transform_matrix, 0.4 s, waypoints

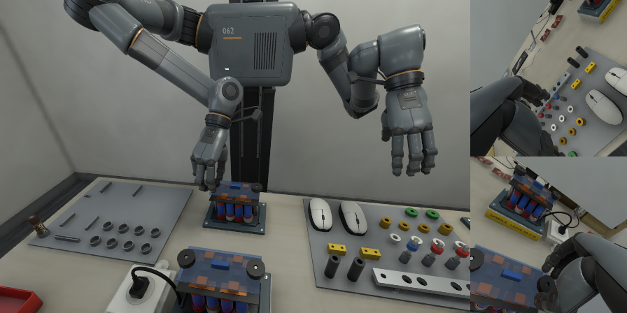R 469 -66 858, -1 -1 -100, 95 -33 0, 31, tips 17 23 124, 26 71 125, 6 71 125, -13 40 67. L 438 346 945, -13 26 -96, -98 11 16, 96, tips 17 13 122, 29 -106 123, 6 -107 125, -18 -107 121. Base. Camera 885 38 1190, -85 -10 -52, -11 99 -2
right matrix: 0.325 0.946 -0.006 0.469 0.946 -0.325 -0.006 -0.066 -0.008 -0.003 -1.000 0.858; gripper: 0.031; thumb: 0.017 0.023 0.124; index: 0.026 0.071 0.125; middle: 0.006 0.071 0.125; ring: -0.013 0.040 0.067
left matrix: -0.143 -0.982 -0.126 0.438 -0.959 0.105 0.265 0.346 -0.247 0.159 -0.956 0.945; gripper: 0.096; thumb: 0.017 0.013 0.122; index: 0.029 -0.106 0.123; middle: 0.006 -0.107 0.125; ring: -0.018 -0.107 0.121
base: 0.000 0.000 0.000

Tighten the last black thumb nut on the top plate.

right matrix: -0.562 0.827 -0.005 0.468 0.827 0.562 -0.007 -0.066 -0.003 -0.008 -1.000 0.858; gripper: 0.032; ring: -0.013 0.040 0.066
left matrix: -0.143 -0.982 -0.125 0.437 -0.958 0.106 0.265 0.346 -0.247 0.158 -0.956 0.946
